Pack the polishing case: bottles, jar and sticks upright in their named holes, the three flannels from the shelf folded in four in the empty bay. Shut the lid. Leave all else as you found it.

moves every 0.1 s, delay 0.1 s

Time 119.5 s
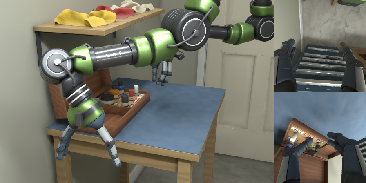C519 R516605591474596488540500409038t500472646i512527646m488527647e621554606 L465607438500600500595500469126t500575645i512426647m488426647e527535476

R501490501e500491500 L502490501e499490500
R501482501e500482500 L501481501e499481500
R501474500e499475500 L501473500e498474500
R502472500e499474500 L501471500e499473500
R501474500e499474500 L502473500e499473500
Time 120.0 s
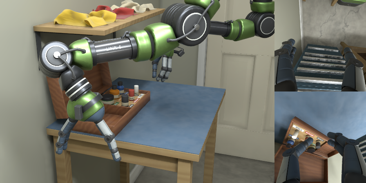C519 R516598591474596488540500409038t500472646i512527646m488527647e621547606 L465600438500600500595500469126t500575645i512426647m488426647e527528477

R501481501e500478500 L502480501e498477500
R501490501
hold
hold
hold
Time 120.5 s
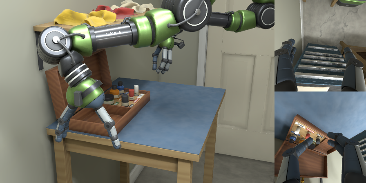C519 R516593591474596488540500409038t500472646i512527646m488527647e621542606 L465594438500600500595500469126t500575645i512426647m488426647e527522476

R502494499501498500500t500496499i500504500m500504500 L505496501500504501500t500493500i500507500m500507500
R502488498502497499500 L510493503500509503500t500488500i500512500m500512500
R502481497503495499500t500497500i500503500m500503500 L517488505500515505500t500489500i500511500m500511500
R502476497504494498500 L523485508500518505500t500489500i500511500m500511500
R502473497505493498500 L526482509499520505500t500489500i500511500m500511500
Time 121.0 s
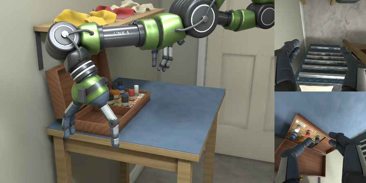C519 R516587590475596490545502411045t500468645i512530646m488530647e621542605 L469591440496600501589504455105t500562646i512440647m488440647e536529480

R502473496505493497500 L526482509499521506500t500489500i500511500m500511500
R502473496505493497500 L525483509499521506500t500489500i500511500m500511500
R502474495505493497500 L525484508499521506500t500489500i500511500m500511500
R502473496505493498500 L525484508500521505500t500489500i500511500m500511500
R502473495505493498500 L525483508500521505500t500489500i500511500m500511500
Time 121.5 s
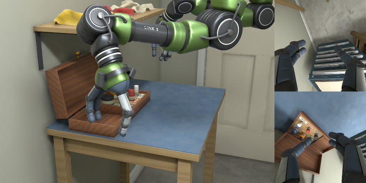C519 R517576588480598495554507416045t500468646i512530646m488531647e617542604 L480584443487599502570510430071t500545646i512457647m488457647e554537488

R503473496505493497500 L525482508499521505500t500489500i500512500m500512500
R503473496505493497500 L524482509499521506500t500497499i500502499m500502499
R502473496504493497500 L520482511499521505500t500487497i500510498m500510498
R501473496504493498500 L515482513498521504500t500497500i500502500m500502500
R501474496504493498500 L510482515497521503500t500488498i500510499m500510499
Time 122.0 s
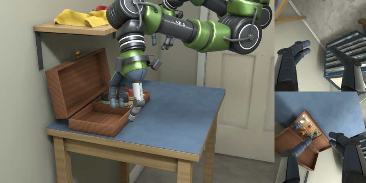C519 R518564586484599500563510423045t500468646i512530646m488531647e613542603 L488577448481598506544514411045t500530644i512469646m488469646e568541493

R500473496504493498500 L506481516497521502500t500501501i500501501m500501501
R500473496503493498500 L503480518496521501500
R500473496503493499500 L501480518496522501500
R500473496502494499500 L501480519496522501500
R500474497502494499500 L501479519496521501500
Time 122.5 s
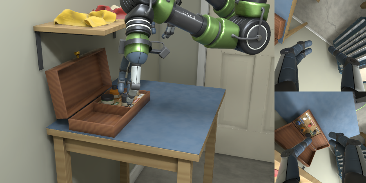C519 R517553584486599504571513431045t500468646i512530646m488531647e607541600 L489569455481598506513509401044t500531645i512470647m488470647e574542496

R499473497501494500500 L501479520496521501500
R498473497501494500500 L500480519496521501500
R497473497501495500500 L500480519496522500500
R497473497501495500500 L501480519496522500500
R498474497500495500500 L500478520496521500500
